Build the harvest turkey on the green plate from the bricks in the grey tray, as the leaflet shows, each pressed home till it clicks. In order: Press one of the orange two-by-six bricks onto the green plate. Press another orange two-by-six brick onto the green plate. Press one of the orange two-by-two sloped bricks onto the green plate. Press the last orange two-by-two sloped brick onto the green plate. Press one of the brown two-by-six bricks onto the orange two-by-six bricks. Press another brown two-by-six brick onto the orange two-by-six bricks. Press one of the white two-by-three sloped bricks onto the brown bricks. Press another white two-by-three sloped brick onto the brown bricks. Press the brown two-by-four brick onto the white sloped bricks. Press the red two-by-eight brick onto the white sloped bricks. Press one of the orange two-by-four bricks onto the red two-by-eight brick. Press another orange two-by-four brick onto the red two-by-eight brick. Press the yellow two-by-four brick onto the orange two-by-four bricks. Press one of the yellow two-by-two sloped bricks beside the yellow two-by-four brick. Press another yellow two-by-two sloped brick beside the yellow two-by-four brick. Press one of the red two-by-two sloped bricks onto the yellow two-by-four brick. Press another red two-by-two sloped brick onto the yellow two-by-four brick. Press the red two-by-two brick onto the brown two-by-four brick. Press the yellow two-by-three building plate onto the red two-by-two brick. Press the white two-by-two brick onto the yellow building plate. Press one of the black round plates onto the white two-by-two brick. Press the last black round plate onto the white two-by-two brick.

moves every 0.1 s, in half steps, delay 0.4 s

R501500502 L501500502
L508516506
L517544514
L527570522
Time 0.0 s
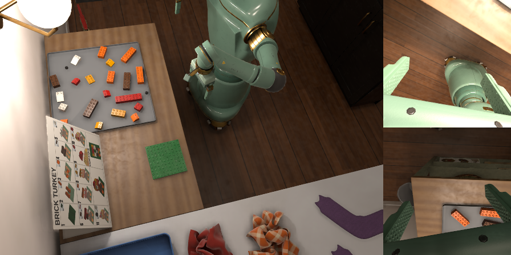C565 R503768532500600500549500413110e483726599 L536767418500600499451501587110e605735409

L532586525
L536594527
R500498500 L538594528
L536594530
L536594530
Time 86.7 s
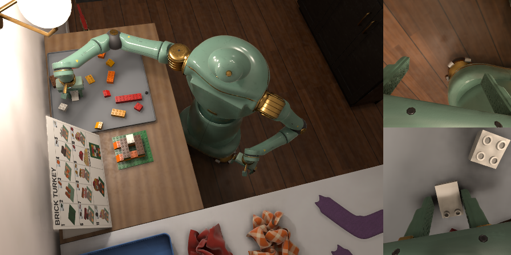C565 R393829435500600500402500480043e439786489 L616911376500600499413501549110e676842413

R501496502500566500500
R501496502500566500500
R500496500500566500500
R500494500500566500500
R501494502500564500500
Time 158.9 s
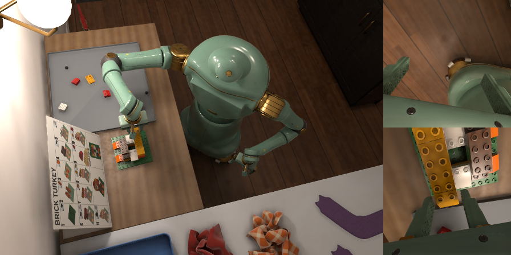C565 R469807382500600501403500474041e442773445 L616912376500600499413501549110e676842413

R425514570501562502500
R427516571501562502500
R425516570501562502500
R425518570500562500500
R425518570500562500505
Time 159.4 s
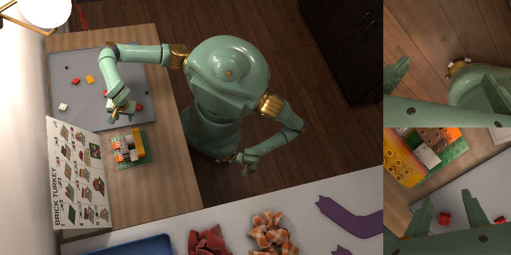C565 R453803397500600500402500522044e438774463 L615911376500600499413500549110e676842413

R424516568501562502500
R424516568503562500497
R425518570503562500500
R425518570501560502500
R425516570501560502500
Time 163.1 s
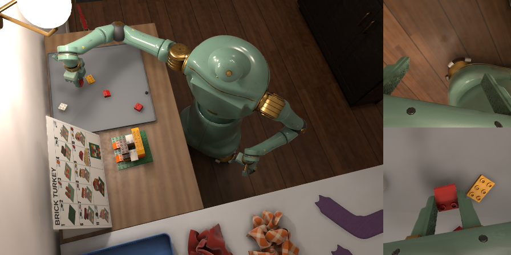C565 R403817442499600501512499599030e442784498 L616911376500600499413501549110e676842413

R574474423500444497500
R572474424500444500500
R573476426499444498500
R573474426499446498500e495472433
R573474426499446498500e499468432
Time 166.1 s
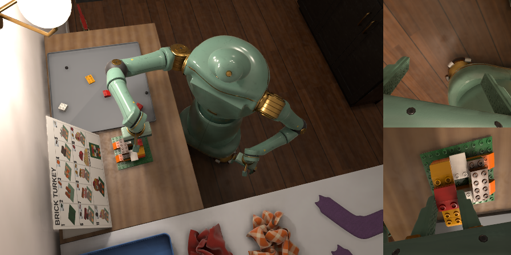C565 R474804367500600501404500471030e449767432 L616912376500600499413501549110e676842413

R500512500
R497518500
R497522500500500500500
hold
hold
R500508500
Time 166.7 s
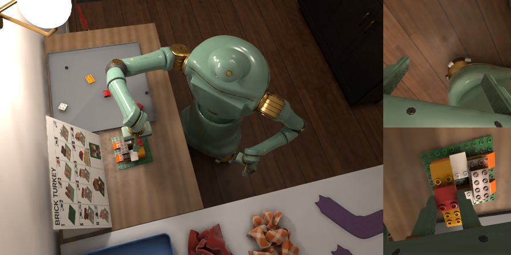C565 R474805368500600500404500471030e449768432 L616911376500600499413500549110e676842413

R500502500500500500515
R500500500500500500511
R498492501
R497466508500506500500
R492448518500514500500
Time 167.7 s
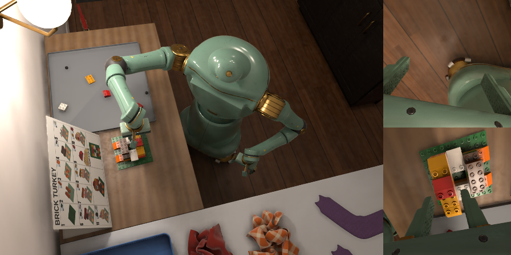C565 R471797372500600500402500482041e448765437 L616912375500600499413500549110e676842413

R445522592502550499500
R445522592502550499500
R445522592503548500500
R445522592501548502500
R445522592501550502500
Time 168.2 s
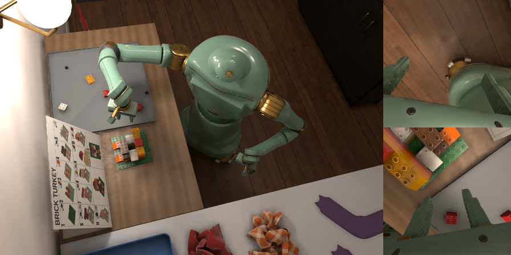C565 R456802397500600500404500529045e438772462 L616911376500600499413500549110e676842413

R444520591502550499500
R445522590502550499500
R447532588501550502500
R451542582501548502500
R466552556501540502500
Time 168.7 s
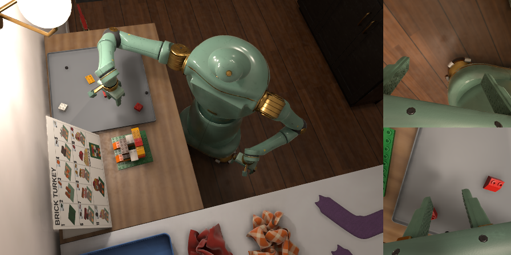C565 R441808422500600500428500569045e439780489 L616911376500600499413500549110e676842413

R482554528501532502500
R495534512501518502500
R498510504
R501500502500500500500
hold
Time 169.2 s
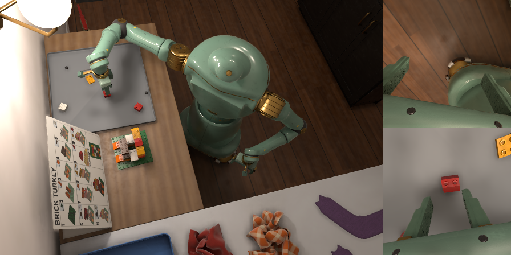C565 R430820439500600500461500592045e446786506 L616911376500600499413500549110e676842413

R500502500
R497510500
R497522500500502500500
R498530501
R498530501
R500522500
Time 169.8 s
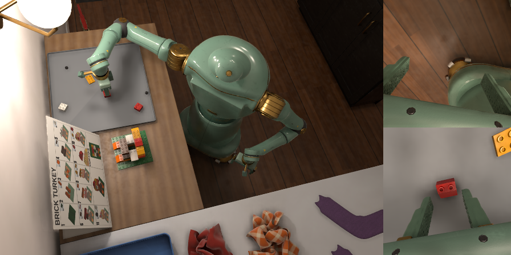C565 R430822440500600500463500593045e446786507 L616911376500600499413501549110e676842413

R500510500500500500460
R501502502500500500460
R501500502500500500469
hold
R502496499500498500500
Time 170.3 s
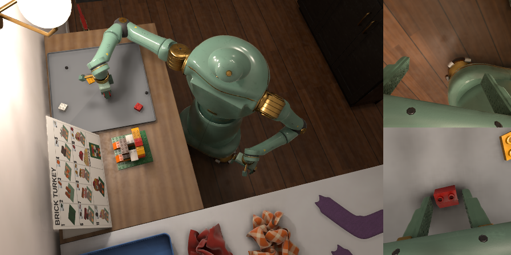C565 R429829440500600501464499593043e447787508 L616911376500600499413501549110e676842413

R503474495500492500500
R508450485500482500500
R521444460500468500500
R535450433500458500500
R540460421500452500500
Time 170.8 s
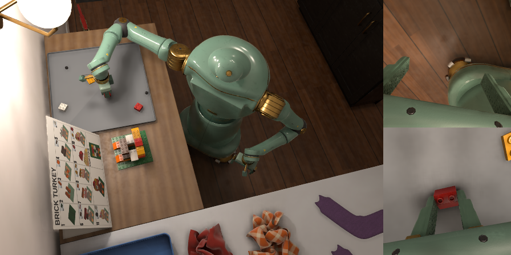C565 R430827439500600501462499592030e446786507 L616911376500600499413501549110e676842413

R543464418500450500500
R543466418500452500500e479468418
R543466418499452498500
R544466420499452498500
R544468420499452498500
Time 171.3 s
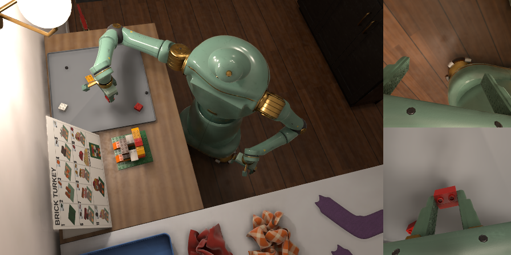C565 R438814422500600501429499571030e439782490 L616911376500600499413501549110e676842413

R544466420498452501500
R548466421498452501500
R551468424499452498500
R552468426499452498500
R559468431497452500500
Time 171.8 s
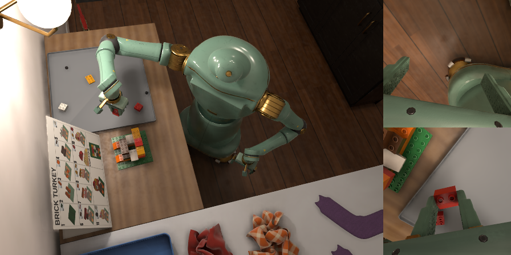C565 R450805399500600501405499531030e438772466 L616911376500600499413501549110e676842413

R564470437497454500500
R556484452499462498500
R542500466500470500500
R523506483500484500500
R507502496
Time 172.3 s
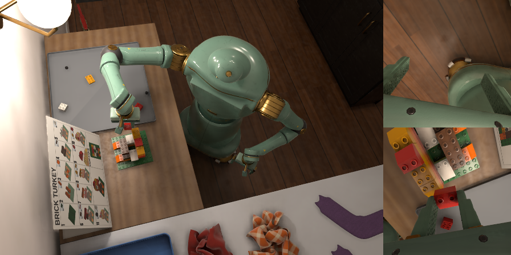C565 R466796379500600501401500485030e445763444 L616911376500600499413501549110e676842413

R501498502499500498500
hold
R498500501
R498506501498500501500
R501514502
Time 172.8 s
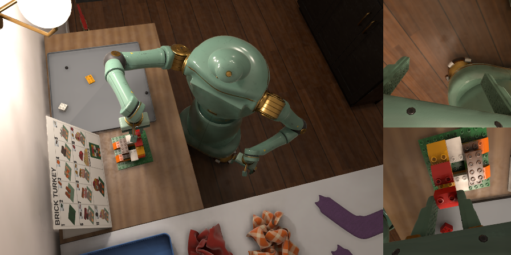C565 R472797374500600501404500472030e448762438 L616911376500600499413501549110e676842413

R501520502
R501526502
R500524500
R502516499
R503510500
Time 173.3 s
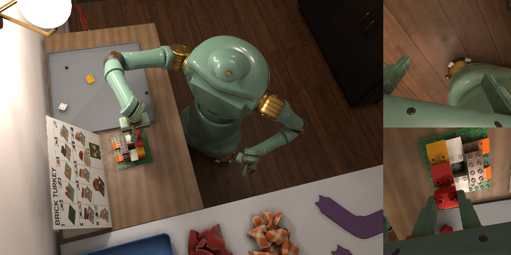C565 R472800374500600500404500471030e447764439 L616911376500600499413500549110e676842413

hold
R500502500
R497502500
hold
R500504500
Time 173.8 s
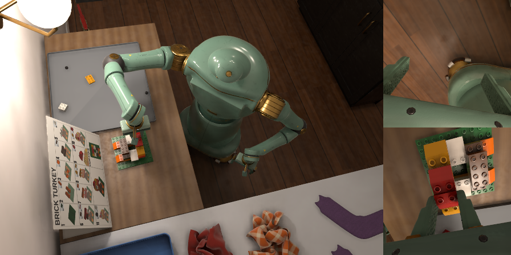C565 R472804374500600500404500472030e446767439 L616911376500600499413501549110e676842413

R500508500
R500514500
R500520500
R500522500
hold
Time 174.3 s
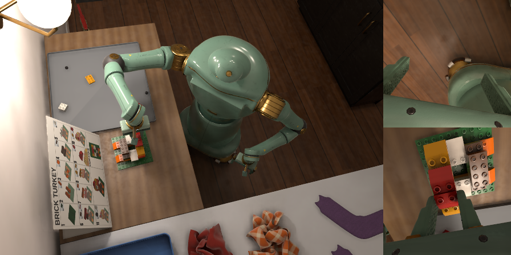C565 R472804374500600500404500472030e446767439 L616911376500600499413501549110e676842413

hold
R500510500
R500500500502500499514
R500498500502500499511
hold
hold
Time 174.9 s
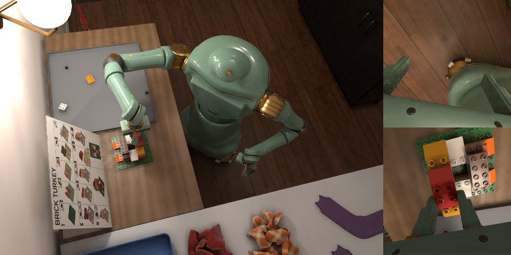C565 R472805374499600500404499472030e446767439 L616912376500600499413500549110e676842413

R500494503
R500474506500504500500
R499454517500510500500
R498472544500522500500
R496504569500532500505
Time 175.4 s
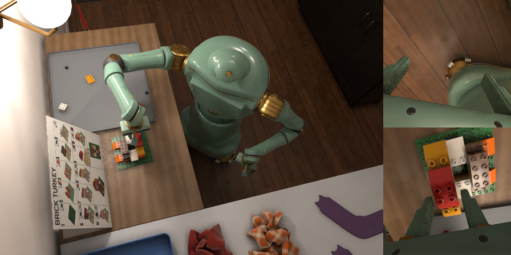C565 R472805374500600501404500472041e446767438 L616911376500600499413501549110e676842413

R496526578500536500500
R496534578500536500500
R496536578502536499500
R496538578503538500500
R496538578503538500500
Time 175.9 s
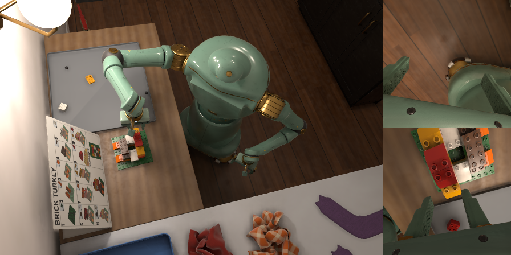C565 R471800385500600500400500490046e442768449 L616911376500600499413500549110e676842413

R497536579500536500500
R497538576500536500500
R497540574502536499500
R497542561502532499500
R498538547502526499500
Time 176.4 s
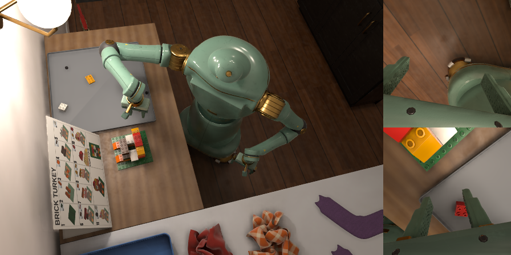C565 R470810406500600500403500525046e437777469 L616911376500600499413500549110e676842413

R499522527503516500500
R499506508
R500500500500500500500
hold
hold
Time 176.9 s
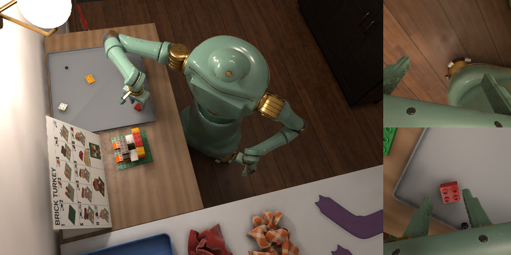C565 R469821422500600500415500552046e438783485 L616911376500600499413500549110e676842413

R501510502500498500500
R503522503500496500500
R503530503
R501532502
R500522500
